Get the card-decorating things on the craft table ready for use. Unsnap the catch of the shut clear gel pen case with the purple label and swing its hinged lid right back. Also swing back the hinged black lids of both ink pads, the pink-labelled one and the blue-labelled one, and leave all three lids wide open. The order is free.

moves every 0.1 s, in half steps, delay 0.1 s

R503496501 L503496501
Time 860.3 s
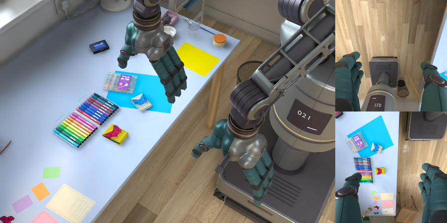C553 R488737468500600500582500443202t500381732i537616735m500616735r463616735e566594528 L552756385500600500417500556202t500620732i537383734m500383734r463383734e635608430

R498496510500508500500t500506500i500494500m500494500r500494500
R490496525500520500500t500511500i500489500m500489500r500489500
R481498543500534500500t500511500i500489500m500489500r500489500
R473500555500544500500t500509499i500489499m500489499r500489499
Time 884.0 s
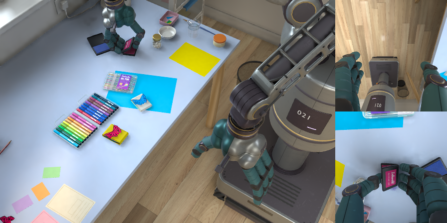C553 R456809589517599497403517516047t500462730i537539734m500538734r463538734e518652549 L552756385500600500417500556202t500620732i537383734m500383734r463383734e635608429

Rt500503500i500498500r500497500
Rt500503500i500498500m500497500
Ri500498500r500497500
Ri500498500
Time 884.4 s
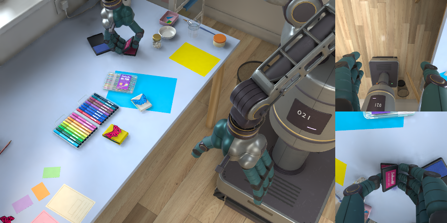C553 R457809589519598497403519516042t500466730i537537734m500536734r463535734e517653549 L552756385500600500417500556202t500620732i537383734m500383734r463383734e635608429

R501490502500500504500t500500501i500499500r500499500
R495480503502500517500t500496501i500501500m500501500r500502500
R490470503504500527500t500493502i500503501m500504501r500505501
R489462501505500533500t500492501i500504501m500505501r500506501 L504496500
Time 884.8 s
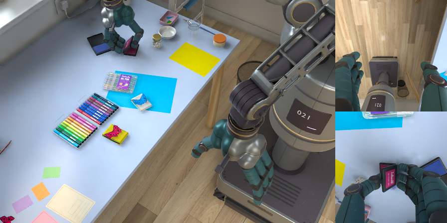C553 R456808589515599498402515516040t500466731i537536734m500534734r463534734e519650549 L552756385500600500417500556202t500620732i537383734m500383734r463383734e635608429

R489462501505500533500r500504501
R486464502504500531500
R484466503504500527500
R480468505502500523500
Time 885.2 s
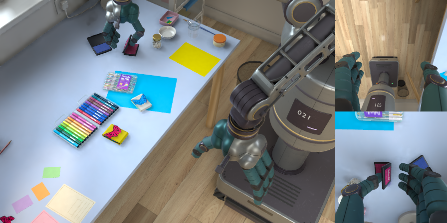C553 R452802590492600502402491516052t500458732i537539734m500539735r463539735e528634550 L552756385500600500417500556202t500620732i537383734m500383734r463383734e635608429

R475472503502500517500
R468480507
R461488506
R457496507
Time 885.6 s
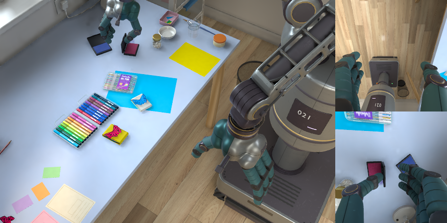C553 R446797591479598504403479515053t500458732i537539735m500539735r463539735e532629552 L552756385500600500417500556202t500620732i537383734m500383734r463383734e635608429

R457504507
R460510508
R463516507
R468518507
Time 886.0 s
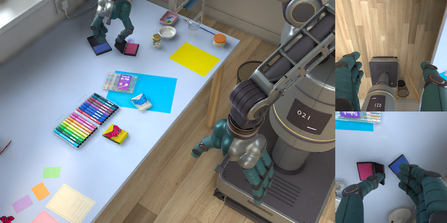C553 R438797592481598503403481515053t500458732i537539735m500539735r463539735e527636552 L552756385500600500417500556202t500620732i537383734m500383734r463383734e635608429

R476518505
R484516503
R492510502
hold
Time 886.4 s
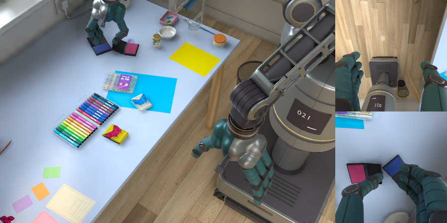C553 R431802593481598503403481515053t500458732i537539735m500539735r463539735e523643552 L552756385500600500417500556202t500620732i537383734m500383734r463383734e635608429

hold
R502496499
hold
R505486496t500495500i500505500m500505500r500505500 L499496507498504501500
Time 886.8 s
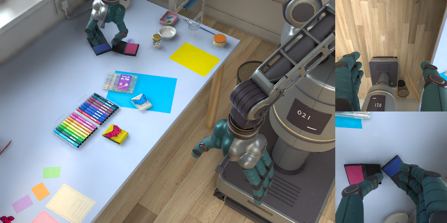C553 R430803593480598503403480515053t500458732i537539735m500539735r463539735e523643552 L552756385500600500417500556202t500620732i537383734m500383734r463383734e635608429

R507460488t500490500i500511500m500511500r500511500 L493494523497512504500
R511442477500506500500t500485500i500515500m500516500r500515500 L485490543495522507500
R516444464499518498500t500482500i500517500m500518500r500517500 L480488556493530508500
R518458456500530496500t500481500i500518500m500518500r500518500 L475488563491536509500
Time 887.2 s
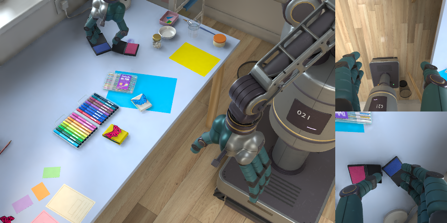C553 R431797591479598504404479517071t500450732i537549735m500549735r463549735e525638550 L550756389498600498422499563202t500620732i537383734m500383734r463383734e636607431

R515470453499536494500t500481500i500518500m500518500r500518500 L471490565492538511500
R515476453498538492500 L470492568494538510500
R516480455498538492500 L474494566496536511500
R517484452498538492500 L472494567496536511500
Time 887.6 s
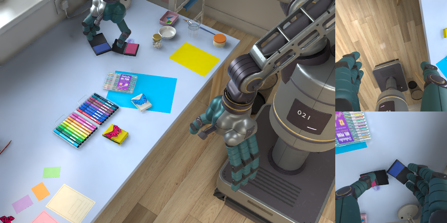C553 R434791582483598507410481540113t500429732i537569735m500570735r463569735e526632539 L544755402490599494442499581202t500620732i537383734m500383734r463383734e639603437

R519486451498540492500 L473496564497536512500
R517486452497540495500 L474498566497536512500
R517490452497538495500 L475500563500536513500
R517492452497536495500 L473500564500538513500
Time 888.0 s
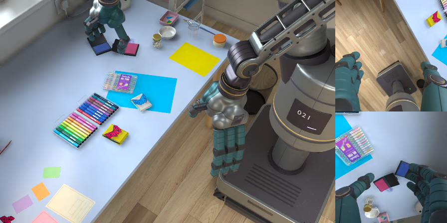C553 R437788572489599509425486564117t500426732i537571735m500572735r463571735e526630528 L537754415481598494466499594202t500620732i537383734m500383734r463383734e641601439

R519494451497536495500 L472500562502538513500
R517494452496538495500 L473502564502536513500
R517496452496538495500e492514455 L474504561504536513500
R518498454496538495500e492516455 L474506561504536513500
